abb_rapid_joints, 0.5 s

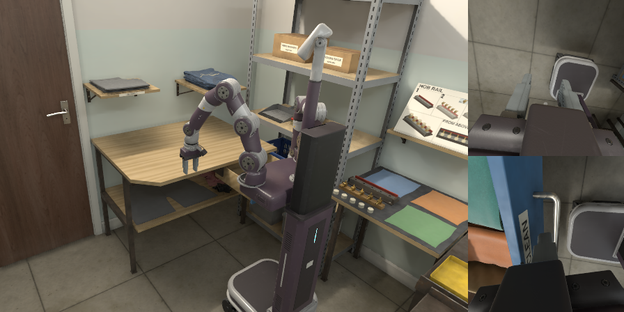R joints 30 -4 85 106 159 21 -110, 249 -265 756, 26 0 -97, -95 -18 -25, 0. L joints 27 16 8 123 2 31 -29, 353 331 950, 4 0 -100, 0 -100 0, 45. Torso joints 674. Base. Camera -908 1113 1744, 69 -58 -43, -62 -78 6
T_ROB_R: MoveAbsJ [30.3,-3.9,85.5,105.6,159.1,21.5,-110.1], vmax, fine, tool0;
T_ROB_R: g_MoveTo 0.0;
T_ROB_L: MoveAbsJ [26.8,16.1,7.6,123.2,2.4,31.0,-28.9], vmax, fine, tool0;
T_ROB_L: g_MoveTo 44.7;
Set_torso [674.1];
Set_base [0.0,0.0,0.0];

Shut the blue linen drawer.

T_ROB_R: MoveAbsJ [26.8,-0.3,83.5,102.6,160.0,22.2,-107.4], vmax, fine, tool0;
T_ROB_L: MoveAbsJ [26.8,16.3,7.7,123.2,2.4,30.7,-28.9], vmax, fine, tool0;
Set_torso [675.7];
Set_base [-0.2,0.0,0.0];
